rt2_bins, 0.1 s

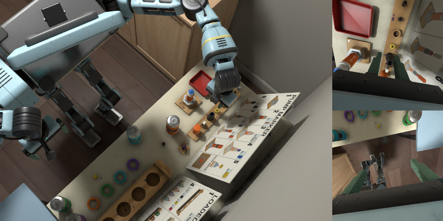R 333 -275 280, 0 0 -100, 0 -100 0, 110. L 615 277 96, 0 -1 -100, 100 -4 0, 31. Base. Camera 765 -255 1328, -21 28 -94, 74 67 3

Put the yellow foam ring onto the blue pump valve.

0 128 128 128 128 128 128 0 131 129 117 128 128 128 184 128 128 128
